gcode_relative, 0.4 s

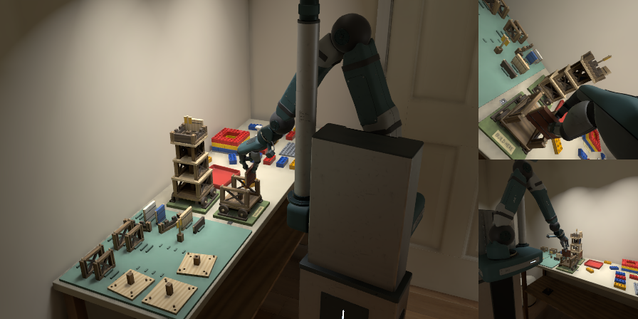R 114 458 172, 22 8 -97, -15 99 5, 0, tips 15 37 124, 16 56 126, 6 45 63. Base. Camera -1126 -349 931, 74 51 -44, 55 -83 -3

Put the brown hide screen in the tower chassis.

G91 G1 X-0.5 Y13.5 Z-5.1 A0.6 B-3.1 C3.8 S0.0
